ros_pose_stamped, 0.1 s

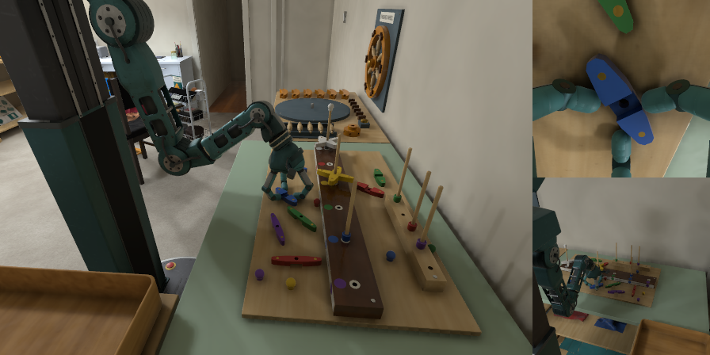R 453 -14 12, 2 -3 -100, -94 33 -3, 40, tips 0 -28 136, 24 14 136, -25 14 136. Base. Camera 476 -694 476, -10 85 -51, 99 11 -1
pose: {position: {x: 0.4527, y: -0.0140, z: 0.0116}, orientation: {x: 0.579, y: -0.815, z: 0.020, w: 0.001}}
gripper: {position: 0.0401}
thumb: {thumb_x: 0.0000, thumb_y: -0.0284, thumb_z: 0.1365}
index: {index_x: 0.0244, index_y: 0.0141, index_z: 0.1363}
middle: {middle_x: -0.0247, middle_y: 0.0142, middle_z: 0.1364}
base: {forward: 0.0000, left: 0.0000, turn_left: 0.000}

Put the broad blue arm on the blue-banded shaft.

pose: {position: {x: 0.4523, y: -0.0140, z: 0.0112}, orientation: {x: 0.580, y: -0.814, z: 0.021, w: -0.001}}
gripper: {position: 0.0308}
thumb: {thumb_x: 0.0000, thumb_y: -0.0225, thumb_z: 0.1365}
index: {index_x: 0.0204, index_y: 0.0121, index_z: 0.1363}
middle: {middle_x: -0.0207, middle_y: 0.0122, middle_z: 0.1364}
